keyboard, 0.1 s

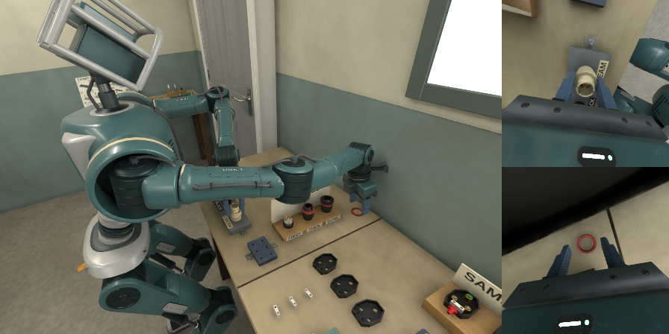R 323 564 625, 17 98 5, 26 0 -97, 56. L -94 542 606, 0 100 -1, -93 0 -38, 39. Base. Camera 598, -4 53 85, 100 8 0

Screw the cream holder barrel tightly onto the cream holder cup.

L> z15
